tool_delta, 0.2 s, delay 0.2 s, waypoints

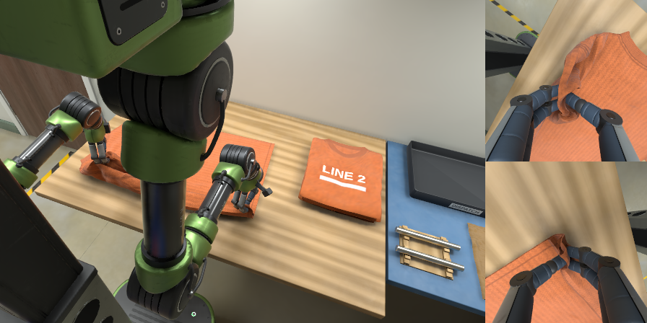R 52 780 553, -6 99 -15, -65 -15 -75, 0, tips 0 -6 143, 12 8 145, -12 9 145. L -418 720 683, -3 99 -10, -19 9 98, 0, tips 0 6 142, 12 -10 145, -12 -9 145. Base. Camera 843, 4 72 69, 100 -6 0

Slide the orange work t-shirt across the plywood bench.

R498493501491504500500t500516491i500487494m500487494 L491516504506504500500t500484492i500514494m500513494 B500500500
